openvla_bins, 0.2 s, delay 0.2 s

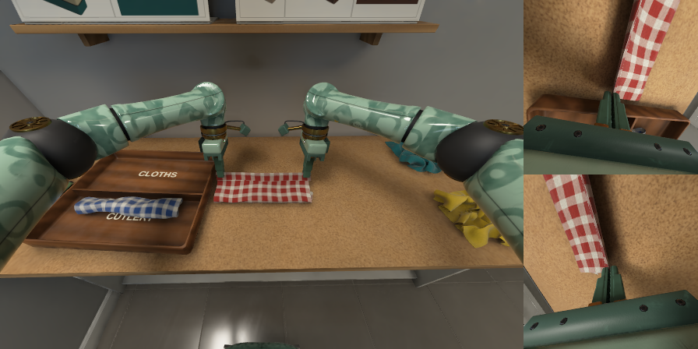R 141 -5 551, -2 83 56, 0 -56 83, 2. L -129 -6 551, 0 83 55, 0 55 -83, 2. Base. Head 0 46. Camera 1267, 0 -70 -72

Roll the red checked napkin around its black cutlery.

128 128 128 128 128 128 7 128 128 128 128 128 128 7 128 128 128 128 128
